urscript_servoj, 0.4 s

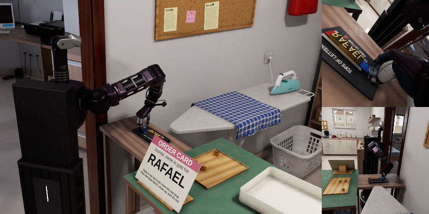R joints -64 136 23 86 -31 74 35, 401 -291 890, 1 0 -100, -85 53 -1, 21, tips 13 23 104, 20 56 105, 5 56 105, -8 34 54, -18 33 49. Torso joints 649. Base. Camera -1348 -766 1805, 89 20 -40, 23 -97 3
servoj([-1.1150, 2.3797, 0.3966, 1.4929, -0.5453, 1.2961, 0.6162])
rq_move(188)
set_thumb([0.013, 0.023, 0.104])
set_index([0.020, 0.056, 0.105])
set_middle([0.005, 0.056, 0.105])
set_ring([-0.008, 0.034, 0.054])
set_little([-0.018, 0.033, 0.049])
set_torso([0.649])
set_base([0.000, 0.000, 0.0000])

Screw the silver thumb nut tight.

servoj([-1.0740, 2.3031, 0.3577, 1.5224, -0.4415, 1.1871, 0.8036])
rq_move(240)
set_thumb([0.014, 0.041, 0.098])
set_index([0.019, 0.047, 0.102])
set_middle([0.005, 0.047, 0.101])
set_ring([-0.008, 0.034, 0.051])
set_little([-0.017, 0.033, 0.047])
set_base([0.000, 0.000, 0.0002])
